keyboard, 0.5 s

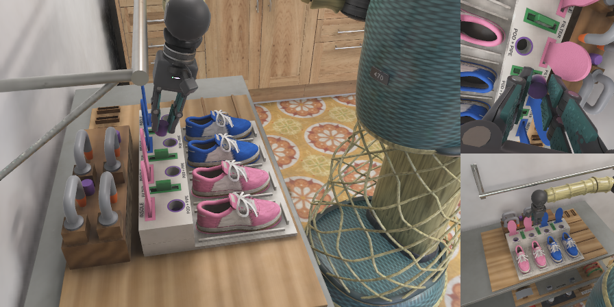R -147 509 754, -28 96 -6, -94 -29 -18, 24. Base. Camera 721, 0 63 78, 100 0 0

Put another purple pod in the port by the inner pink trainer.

> d12 f61 s37 i3 e1 l13 x5
